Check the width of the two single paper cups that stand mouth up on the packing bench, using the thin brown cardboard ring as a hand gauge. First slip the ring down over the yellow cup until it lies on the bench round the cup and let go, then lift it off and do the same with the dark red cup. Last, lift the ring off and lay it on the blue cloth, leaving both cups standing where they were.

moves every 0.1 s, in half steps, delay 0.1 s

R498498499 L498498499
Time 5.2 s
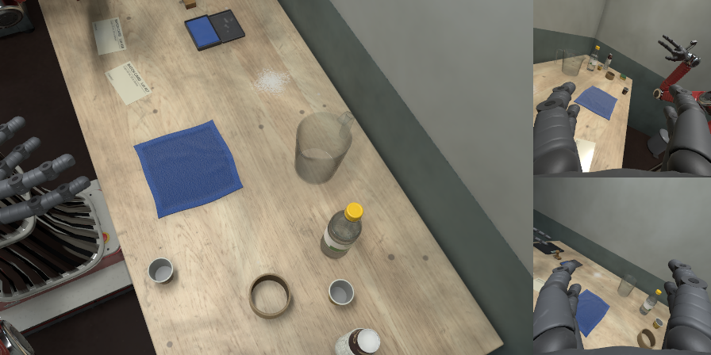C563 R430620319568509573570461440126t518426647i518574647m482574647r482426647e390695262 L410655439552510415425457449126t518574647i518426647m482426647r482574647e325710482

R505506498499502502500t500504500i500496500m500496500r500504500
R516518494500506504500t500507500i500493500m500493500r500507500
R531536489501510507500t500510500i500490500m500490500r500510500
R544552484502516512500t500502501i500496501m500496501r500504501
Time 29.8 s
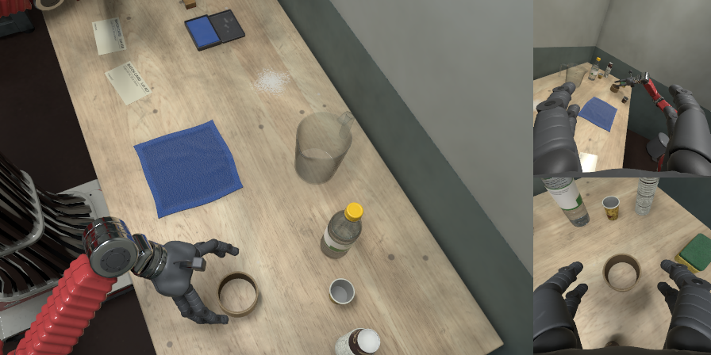C563 R482702295567573492488500401110t519437647i518563647m482563647r482437647e392695248 L419634443552510415426457449126t518574647i518426647m482426647r482574647e354702493

Re491492500 L496498498e485496494
Re491490500 L498502499e483496493
Re488488502 Le482494492
Re488486502 Le480492491
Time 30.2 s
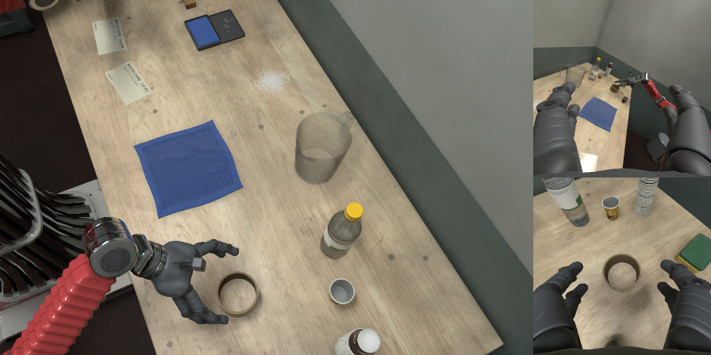C563 R482702295567573492488500401110t519437647i518563647m482563647r482437647e390694248 L419635443552510415425457449126t518574647i518426647m482426647r482574647e351701492

Re487484501 L496498498e479490493
Re487484501 Le479490493
Re488484502 Le480488491
Re488482503 Le480488491
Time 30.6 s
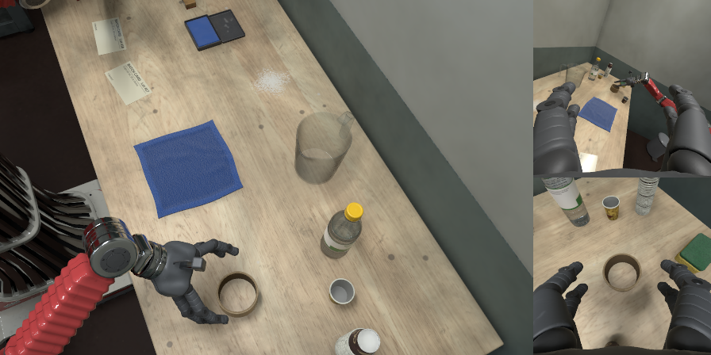C563 R482702295567573492488500401110t519437647i518563647m482563647r482437647e387689248 L418635443552510415425457449126t518574647i518426647m482426647r482574647e346699490

Re486480503 Le478486490
Re486478503 Le479486489
Re488480503 L498496499e481486489
R498496499e490484502 Le482486492
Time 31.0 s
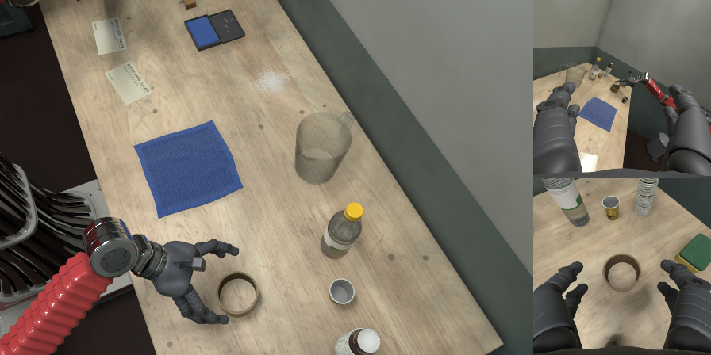C563 R482702295567573492488500401110t519437647i518563647m482563647r482437647e384685249 L418635443552510415425457449126t518574647i518426647m482426647r482574647e341695488

Re492486503 Le485488494
Re493490501 L498496499e489492495
Le493494497
hold
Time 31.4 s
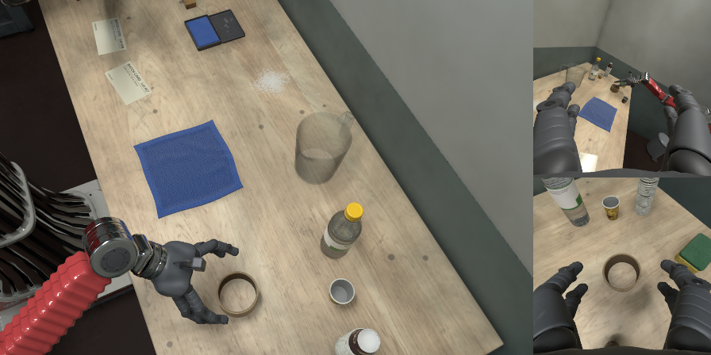C563 R482702295567573492488500401110t519437647i518563647m482563647r482437647e383682249 L418634443552510415425457449126t518574647i518426647m482426647r482574647e339694487

hold
hold
hold
R507508499
R516526498
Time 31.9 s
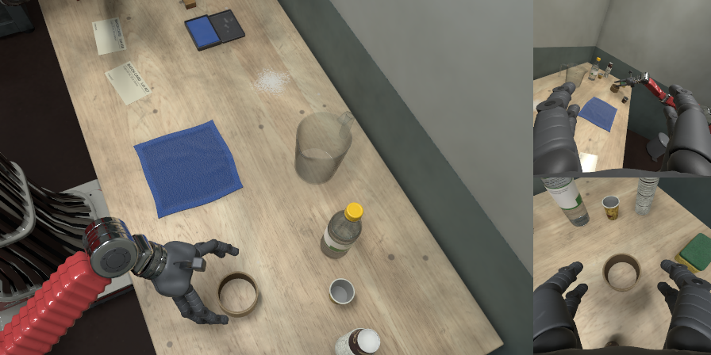C563 R483702295567573492488500401110t519437647i518563647m482563647r482437647e383682249 L418634443552510415426457449126t518574647i518426647m482426647r482574647e339693487

R522546499
R525556498501500498500
R519552497
R510542498
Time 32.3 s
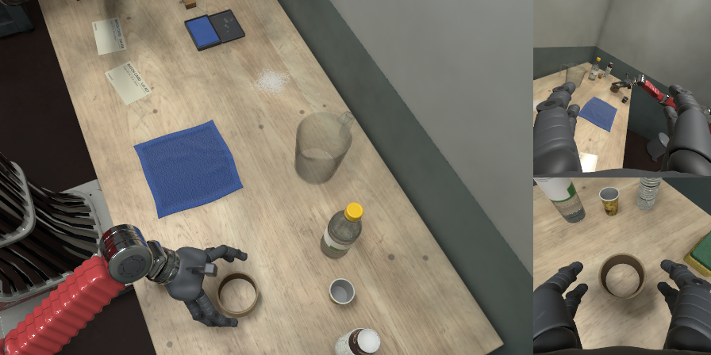C563 R488713295568573492488500401110t519437647i518563647m482563647r482437647e383687252 L418634443552510415426457449126t518574647i518426647m482426647r482574647e339693487

R504530500
R503516499
R500506500
hold
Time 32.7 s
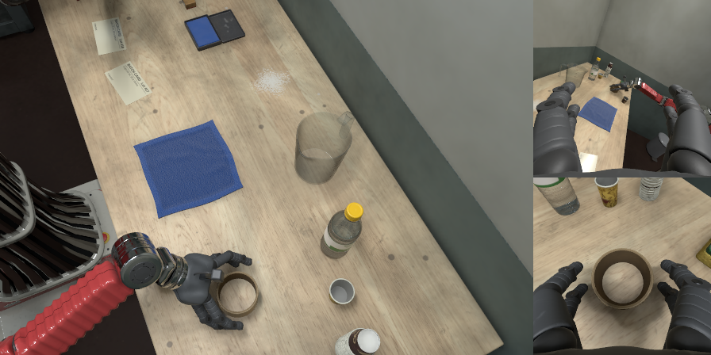C563 R489719295568573492488500401110t519437647i518563647m482563647r482437647e383689253 L418634443552510415426457449126t518574647i518426647m482426647r482574647e339693487

R498498499
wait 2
Rt500503500i500499500m500498500r500501500
Rt500506500i500496500m500495500r500505500
Rt500509500i500492500m500491500r500508500
Rt500510500i500490500m500489500r500510500
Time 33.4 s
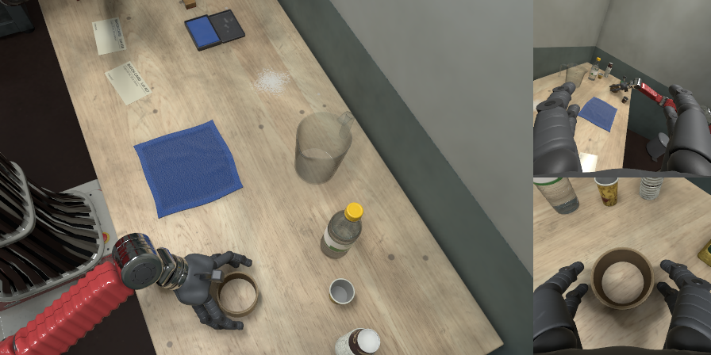C563 R489719294568573492488500401104t519441647i518560647m482560646r482440647e383689253 L418634443552510415426457449126t518574647i518426647m482426647r482574647e339693487

Rt500508500i500489500m500489500r500511500
Rt500505500i500489500m500489500r500511500
Rt500504500i500491500m500495500r500505500
Rt500505500i500496500m500495500r500505500
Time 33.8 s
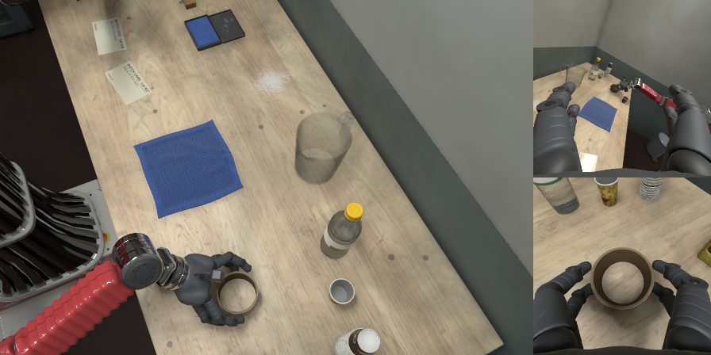C563 R489719294568573492488500401081t518450647i518548647m482547646r482452647e383689253 L418634443552510415426457449126t518574647i518426647m482426647r482574647e339693487

Rt500503500i500500499m500499500r500501500
Rt500498500i500494500m500493500r500507500
Rt500501500i500488499m500488499r500512499
Rt500505500i500484499m500484499r500515499
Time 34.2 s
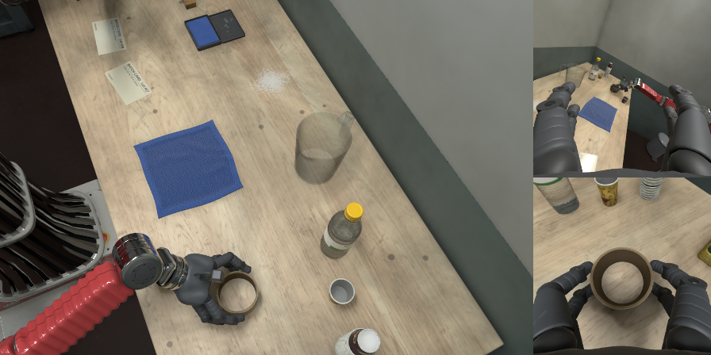C563 R489719294568573492488500401078t518451647i518546647m482546646r482453647e383689253 L418634443552510415426457449126t518574647i518426647m482426647r482574647e339693487

R498494499i500487499m500487499
R498478499t500506500i500489499r500516499
R500458500
R506434501
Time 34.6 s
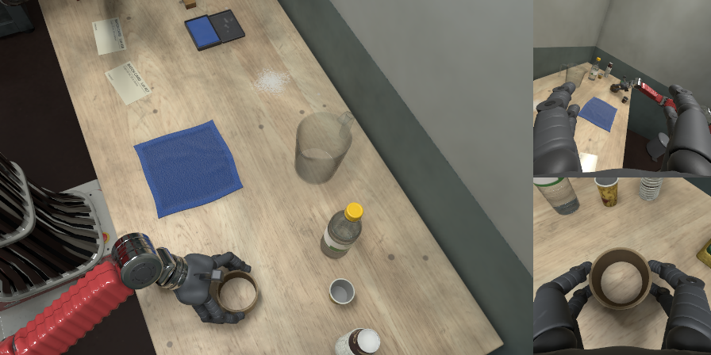C563 R489716294568573492488500401075t518452647i518543646m482544646r482453647e384687252 L418634443552510415426457449126t518574647i518426647m482426647r482574647e339693487

R515418500498496499500e527472503
R544422499500494500500e542478518
R574440500500494500500e558488538
R596470500500492500500e563498551 L500498500
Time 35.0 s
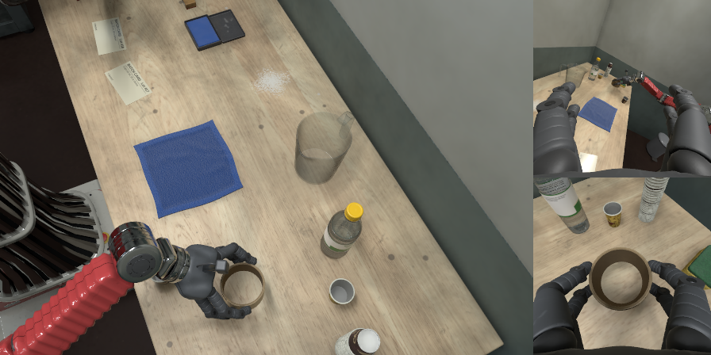C563 R496701294568573493490500400075t518452647i518543646m482544646r482453647e393682256 L418634443552510415425457449126t518574647i518426647m482426647r482574647e339693487

R604492502501490498500e564504563
R607502501501490498500e565504572
R605504500501492498500e565496576
R601506498499492497500
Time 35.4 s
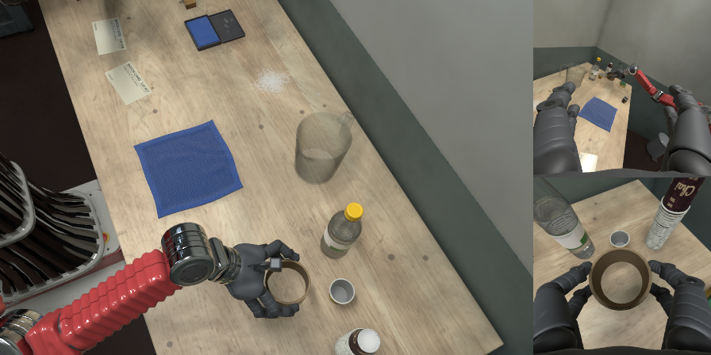C563 R519700295568573499497501400075t518452647i518543646m482544646r482453647e407682272 L418634443552510415426457449126t518574647i518426647m482426647r482574647e339693487

R594504499499494497500
R574502500499496497500
R555502500
R535502500500498500500
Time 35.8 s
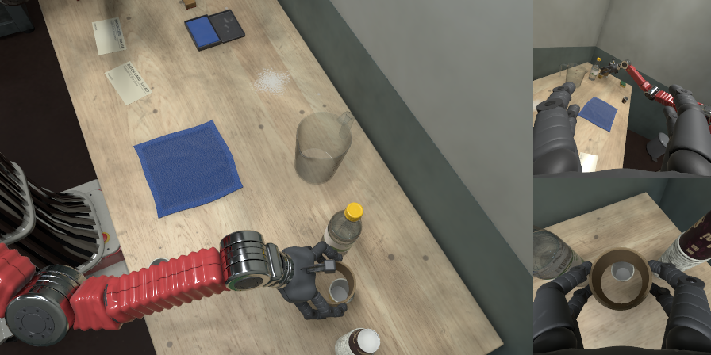C563 R537701295568573501501500400075t518452647i518543646m482544646r482453647e418675286 L419634443552510415426457449126t518574647i518426647m482426647r482574647e339693487

R518500499500498500500
R507498499
hold
hold
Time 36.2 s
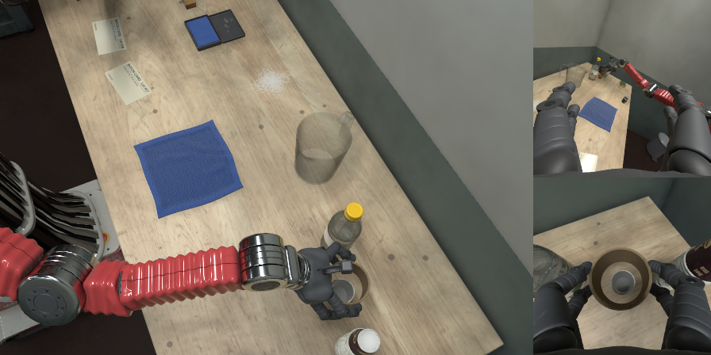C563 R541701295568573502503500400075t518452647i518543646m482544646r482453647e421673289 L418634443552510415426457449126t518574647i518426647m482426647r482574647e339693487

hold
R499514497
R498532495
R498544495
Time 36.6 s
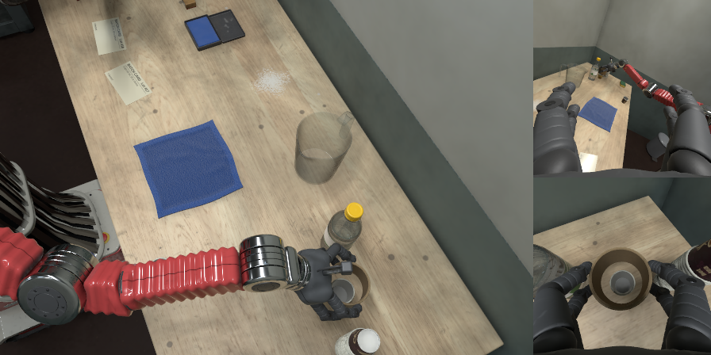C563 R541705295568573502502500400075t518452647i518543646m482544646r482453647e420674289 L418634443552510415426457449126t518574647i518426647m482426647r482574647e339693487

R499546497
R498544499
R498544499
R498536499
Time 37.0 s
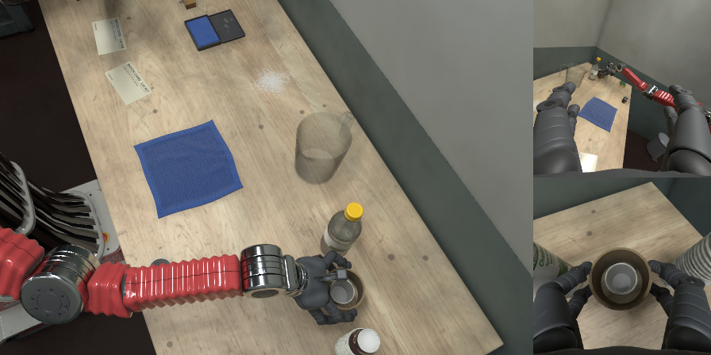C563 R542715294568573502502500400075t518452647i518543646m482544646r482453647e419677290 L418634443552510415426457449126t518574647i518426647m482426647r482574647e339693487

R498526499
R498510499
hold
hold
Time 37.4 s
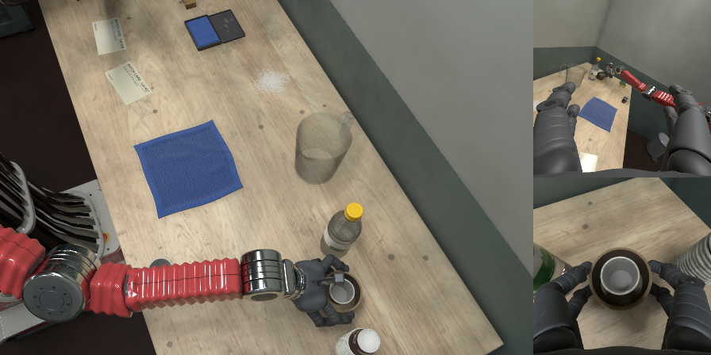C563 R542719294568573502502500400075t519452647i518543646m482544646r482453647e419678291 L418634443552510415426457449126t518574647i518426647m482426647r482574647e339693487

hold
Rt500503500i500495500m500494500r500508500
Rt500499500i500499500m500499500r500500501
Ri500501500m500501500r500499500
Rt500499500
Rt500499500i500501500m500501500r500499500
Rt500499500m500501500
Rt500495500i500505500m500505500r500495500
Rt500493500i500511500m500510500r500493500
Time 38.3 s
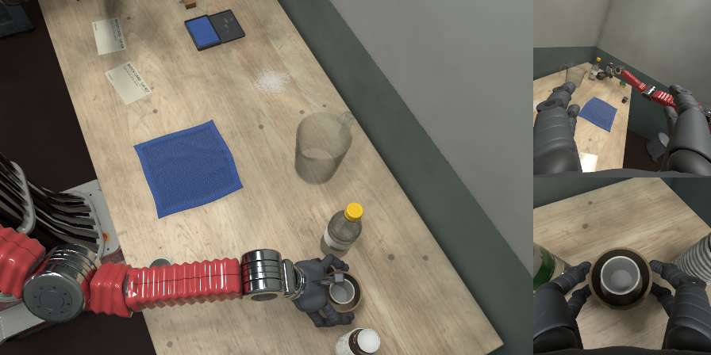C563 R542719294568573502502500400080t519450647i518546647m482546646r482450647e419678291 L418634443552510415426457449126t518574647i518426647m482426647r482574647e339693487

Rt500495500i500509500m500508500r500495500
Rt500499500m500505500r500498500
hold
hold
hold
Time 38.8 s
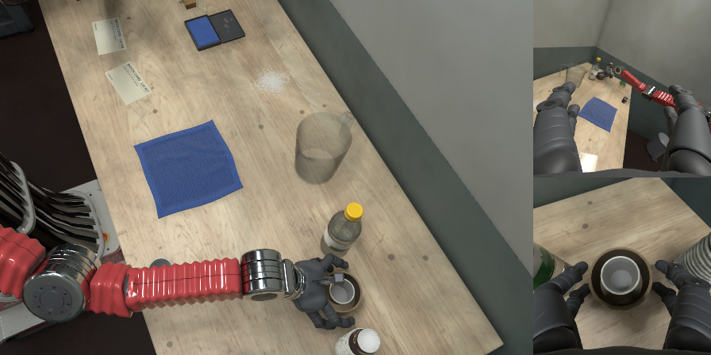C563 R542719294568573502502500400094t519445647i518555647m482555646r482445647e419678291 L418634443552510415426457449126t518574647i518426647m482426647r482574647e339693487

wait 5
R498496499501500503500t500506500i500496500m500496500r500503500
R500496500500500509500t500508500i500493500m500493500r500506500
R500496500500500509500t500506500i500490500m500490500r500509500
R497496501499500506500t500506500i500495500m500494500r500510500
Rt500506500i500495500m500495500r500504500
